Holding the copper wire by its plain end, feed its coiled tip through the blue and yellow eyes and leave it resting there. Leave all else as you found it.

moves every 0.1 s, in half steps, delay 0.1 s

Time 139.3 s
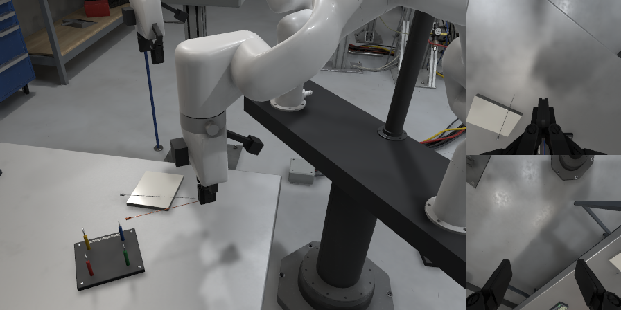C536 R445599501500600500549500413089e508542587 L485625392500600500535500406000e586540418

hold
L500500500
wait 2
L499500498
L497500497
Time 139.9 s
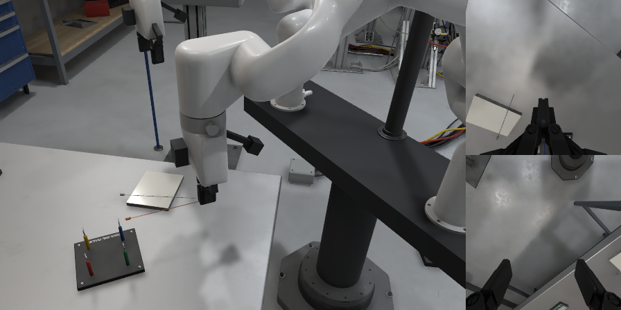C536 R445599501500600500549500413089e508542587 L485625392500600500535500406000e586540418

L494498496499498498500
L490500497
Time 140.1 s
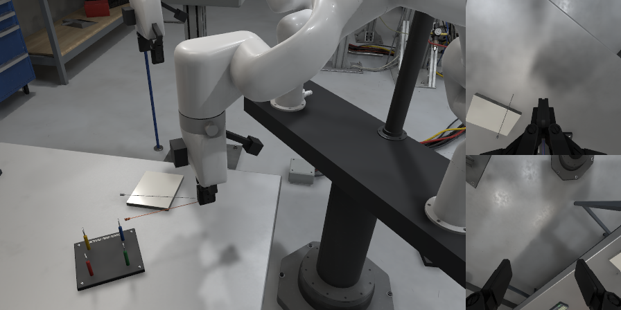C536 R445599501500600500549500413089e508542587 L485625391500600500535500406000e586541418

L488500496
L488502496
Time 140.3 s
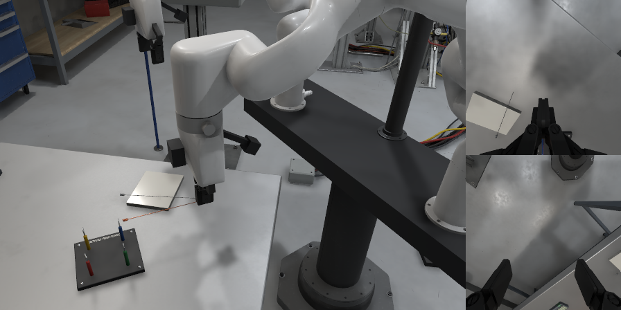C536 R445599501500600500549500413089e508542587 L484625391500600500536500407000e585541418

L490500495
L489498498
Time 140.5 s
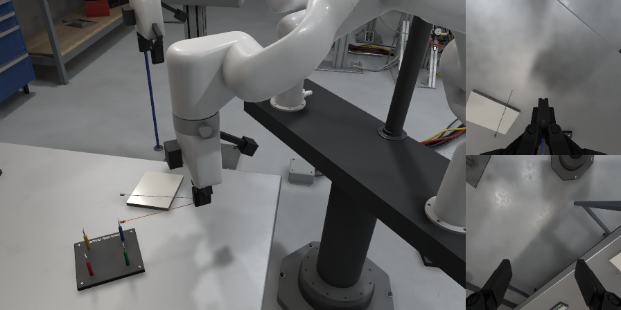C536 R445599501500600500549500413089e508542587 L483625391501600500536500407000e584542418

L490502495
L488500496
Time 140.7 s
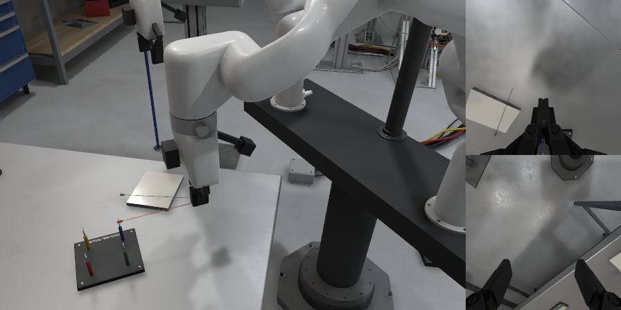C536 R445599501500600500549500413089e508542587 L481625390501600500535500407000e582543418

L490500495
L488500496
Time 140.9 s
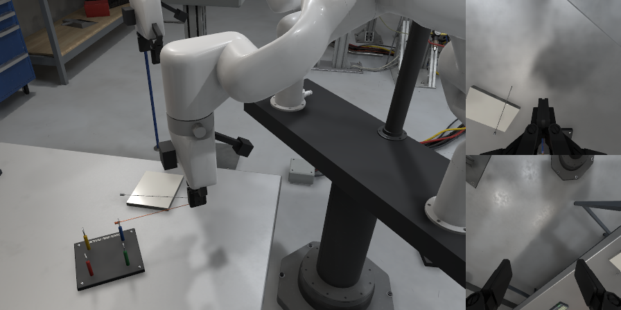C536 R445599501500600500549500413089e508542587 L480624390501600500536500407000e582544417

L490502495
L487500494
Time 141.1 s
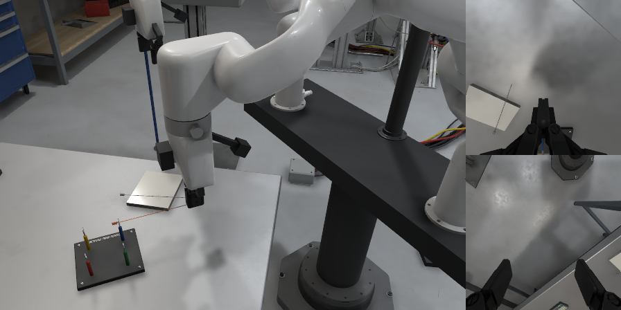C536 R445599501500600500549500413089e508542587 L479625389501600500536500407000e580545417

L488498496
L488500496
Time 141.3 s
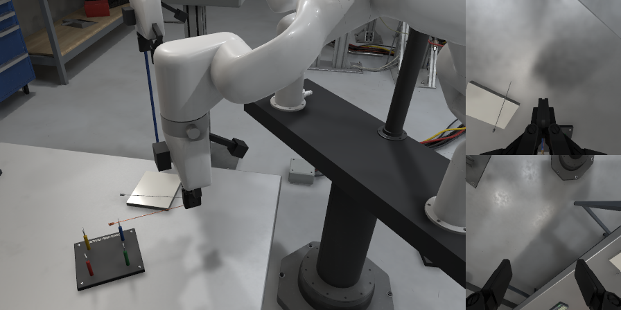C536 R445599501500600500549500413089e508542587 L478625389501600500536500407000e579546417

L489500498
L488498496
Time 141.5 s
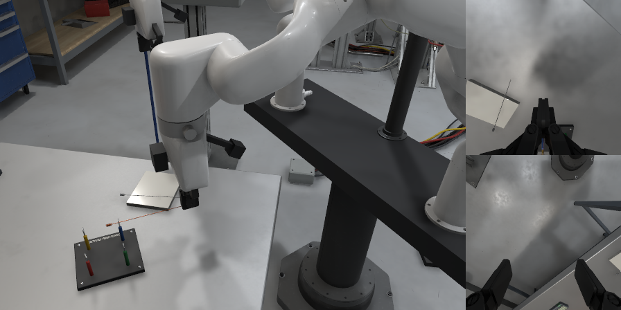C536 R445599501500600500549500413089e508542587 L477625388501600500536500407000e578547416

L490500495
L490502495
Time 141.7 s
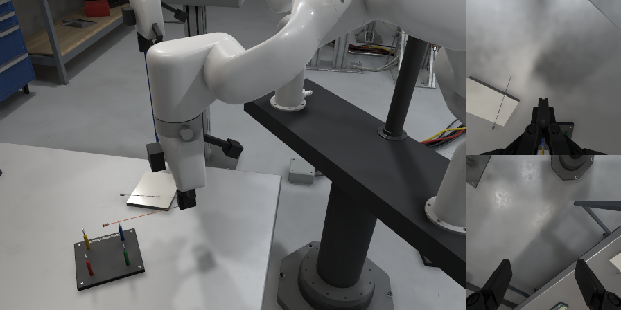C536 R445599501500600500549500413089e508542587 L476625388501600500536500407000e578548416

L490500495
L488500496
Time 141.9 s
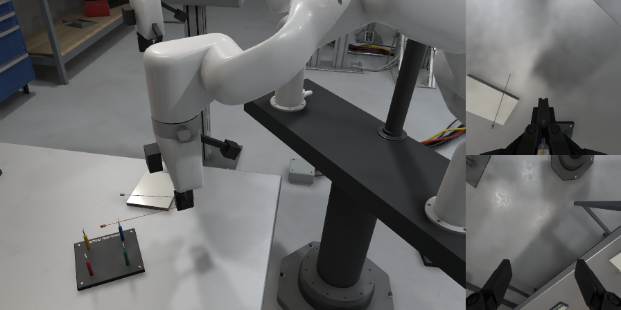C536 R445599501500600500549500413089e508542587 L475625388500600500536500407000e577548416

L488500496
L488500496
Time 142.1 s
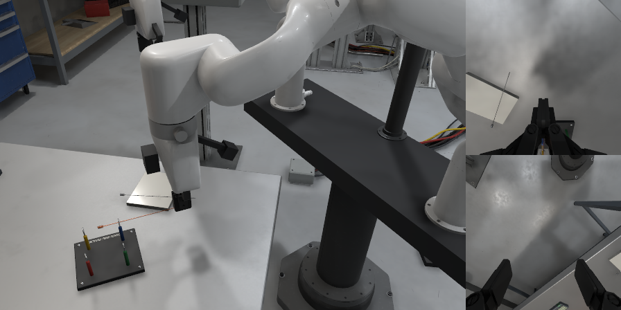C536 R445599501500600500549500413089e508542587 L473625387501600500536500407000e575550415

L488500496
L490502495
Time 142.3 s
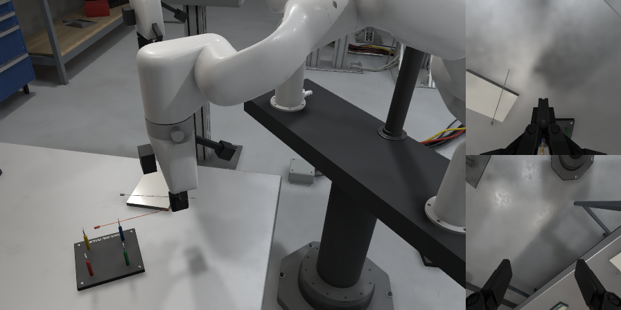C536 R445599501500600500549500413089e508542587 L472625387500600500536500407000e575551415

L488500496
L488498496
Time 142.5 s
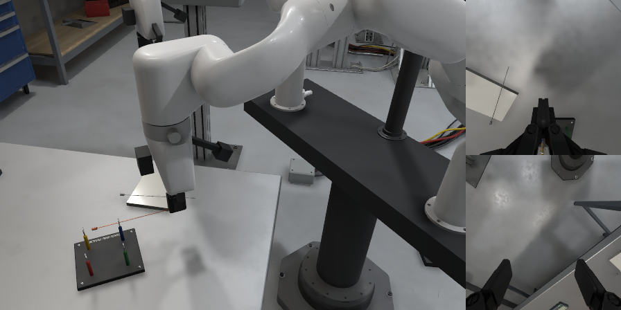C536 R445599501500600500549500413089e508542587 L471625386501600500536500407000e574552415

L489502498
L490500495
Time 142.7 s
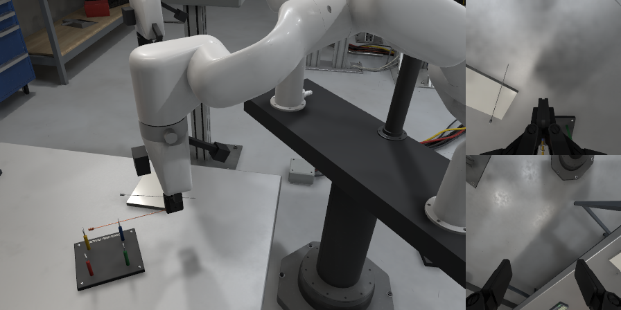C536 R445599501500600500549500413089e508542587 L470625386501600500536500407000e573553414

L490500495
L488500496
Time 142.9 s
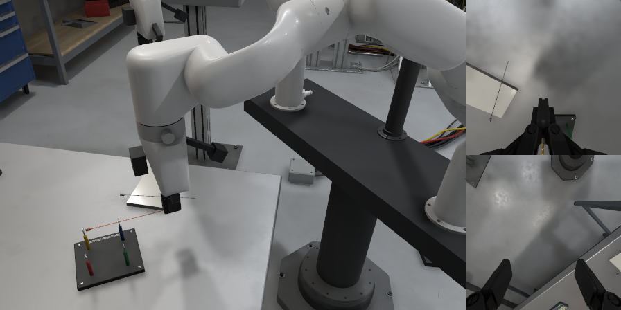C536 R445599501500600500549500413089e508542587 L469625386501600500536500407000e572554414

L488500496
L488500496
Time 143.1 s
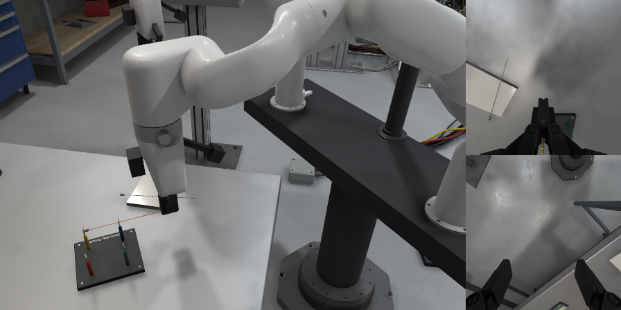C536 R445599501500600500549500413089e508542587 L468625385500600500536500407000e571556413

L490502495
L488498496
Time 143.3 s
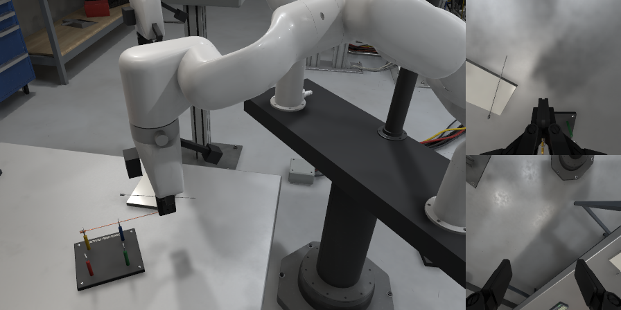C536 R445599501500600500549500413089e508542587 L467625385501600500536500407000e570557413

L490500497
hold
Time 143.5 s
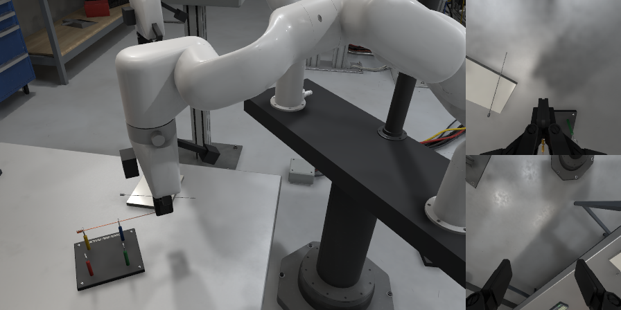C536 R445599501500600500549500413089e508542587 L466625384500600500536500407000e569559412

hold
hold
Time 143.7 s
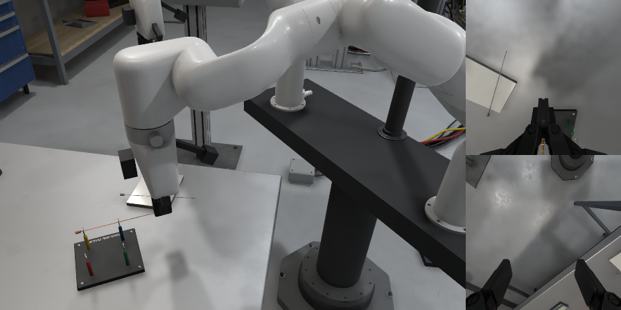C536 R445599501500600500549500413089e508542587 L465625384501600500536500407000e568560412

hold
L493498498
L485500495500502500500
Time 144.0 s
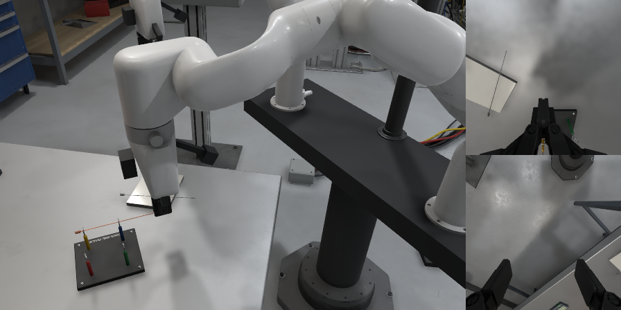C536 R445599501500600500549500413089e508542587 L465625384500600500536500407000e568561412

L478500493
L478504491
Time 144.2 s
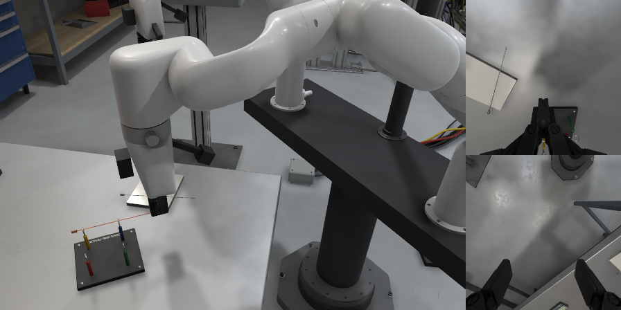C536 R445599501500600500549500413089e508542587 L463625384500600500535500406000e567562411

L478502491
L485504493
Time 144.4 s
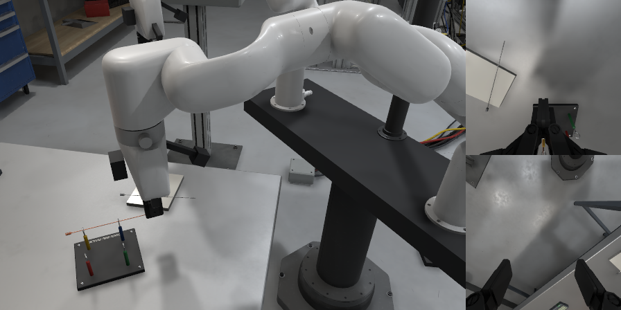C536 R445599501500600500549500413089e508542587 L461625383501600500535500406000e563569409

L490504495
hold
